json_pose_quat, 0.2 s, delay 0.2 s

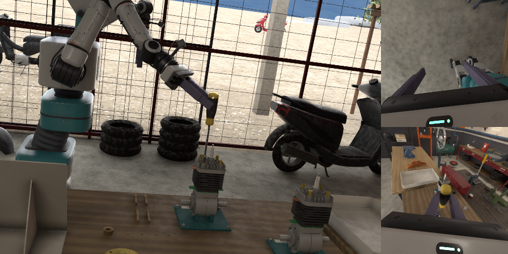R 506 -479 402, 74 -46 -49, -53 -85 0, 29. L 324 299 416, 0 0 -100, 0 -100 0, 128. Base. Camera 190 -1718 638, 20 95 -24, 98 -17 14
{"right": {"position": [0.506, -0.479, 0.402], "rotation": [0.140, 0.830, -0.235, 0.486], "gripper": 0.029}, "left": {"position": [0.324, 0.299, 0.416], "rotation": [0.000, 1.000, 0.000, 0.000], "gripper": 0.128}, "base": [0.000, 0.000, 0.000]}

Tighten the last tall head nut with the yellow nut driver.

{"right": {"position": [0.507, -0.480, 0.414], "rotation": [0.134, 0.833, -0.229, 0.485], "gripper": 0.020}}
